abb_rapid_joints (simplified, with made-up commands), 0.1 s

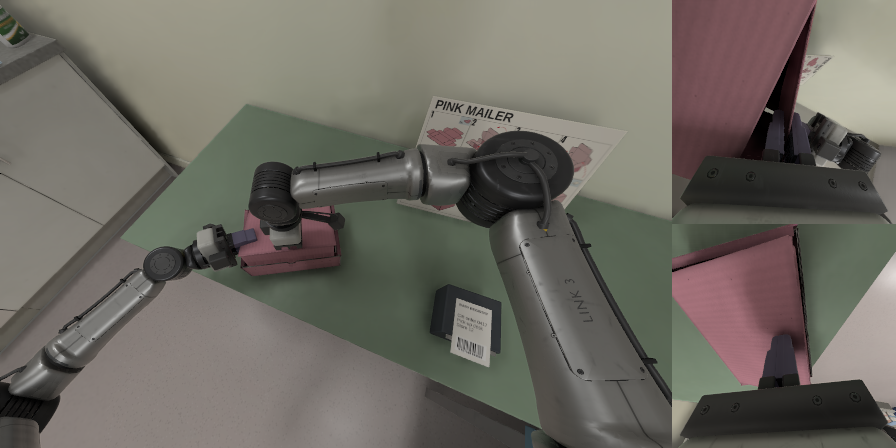R joints 96 3 -100 96 95 -80 -4, 435 98 138, 0 0 -100, -99 -11 0, 0. L joints 11 59 -28 119 124 -28 -143, 449 205 109, 42 -90 -13, 30 0 95, 6. Torso joints 252. Base. Head 0 62. Camera 224 0 602, 47 0 -88, 0 -100 0
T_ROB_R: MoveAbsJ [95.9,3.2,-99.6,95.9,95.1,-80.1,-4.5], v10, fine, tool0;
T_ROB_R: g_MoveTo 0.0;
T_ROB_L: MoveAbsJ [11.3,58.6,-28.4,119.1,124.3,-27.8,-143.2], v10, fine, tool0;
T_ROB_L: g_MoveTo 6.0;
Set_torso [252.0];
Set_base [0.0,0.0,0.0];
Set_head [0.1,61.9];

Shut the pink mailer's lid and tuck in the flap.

T_ROB_L: MoveAbsJ [10.7,58.1,-27.8,118.9,124.8,-28.1,-143.8], v30, fine, tool0;
T_ROB_L: g_MoveTo 20.0;
Set_head [0.3,61.9];
